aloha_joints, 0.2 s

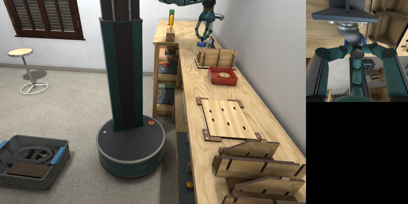R joints -97 31 66 19 -71 144, -1 496 951, 9 -11 -99, 65 -75 14, 23, tips 0 -20 151, 17 10 151, -17 10 151. Torso joints 830. Base. Camera 1006 -196 1244, -78 28 -56, 33 94 3
[-1.687, 0.547, 1.148, 0.326, -1.238, 2.511, 0.15, 0.000, -0.020, 0.151, 0.017, 0.010, 0.151, -0.017, 0.010, 0.151, 0.830, 0.000, 0.000, 0.000]

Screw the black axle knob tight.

[-1.703, 0.531, 1.178, 0.223, -1.191, 2.710, 0.20, 0.000, 0.016, 0.127, -0.024, -0.014, 0.114, 0.023, -0.013, 0.115, 0.830, 0.000, 0.000, 0.000]
